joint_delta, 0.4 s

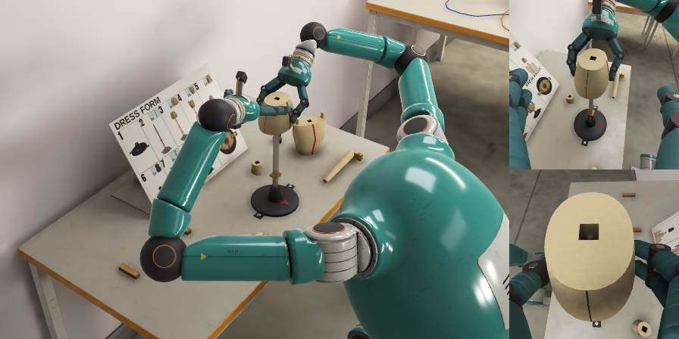R joints 98 90 -41 108 -39 70 -136, 464 -145 1018, -3 79 -62, 100 3 0, 75, tips 0 -48 145, 12 43 146, -12 45 147. L joints 104 69 -24 122 -72 58 -83, 432 0 1129, 19 -90 -39, -98 -20 -1, 126, tips 0 75 145, 12 -74 147, -12 -74 147. Torso joints 321. Base. Camera -293 1075 1915, 45 -66 -60, -83 -56 0

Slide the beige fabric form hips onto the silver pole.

R403508491543478428436485t500526496i500478497m500479498 Lt500500500i500500500m500500500
